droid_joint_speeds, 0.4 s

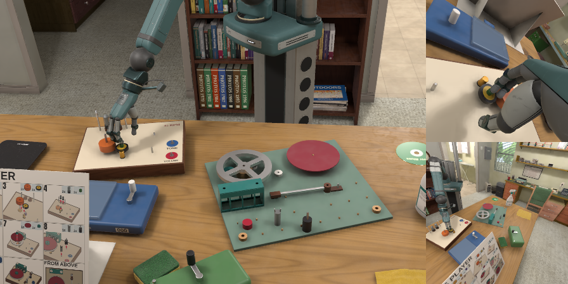R joints -14 53 83 4 1, 719 186 89, 4 2 -100, 97 24 4, 43, tips 15 17 125, 24 75 124, 7 76 126. Torso joints 624. Base. Camera 1189 1406 924, -45 -69 -57, -81 58 -6

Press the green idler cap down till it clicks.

[0.00, 0.01, 0.00, -0.01, 0.00, 0.53, 0.000, 0.000, 0.000, -0.001, 0.003, 0.000, 0.000, 0.000, 0.000, -0.001, 0.000, 0.000, 0.000]
